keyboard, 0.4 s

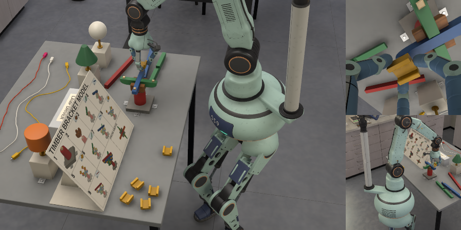R -128 1055 1447, 1 100 2, -96 1 -30, 36, tips 0 -26 146, 21 12 146, -23 13 146. Base. Camera 1225, 0 68 73, 100 1 0

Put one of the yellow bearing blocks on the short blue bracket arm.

> a1 f4 s1 x15
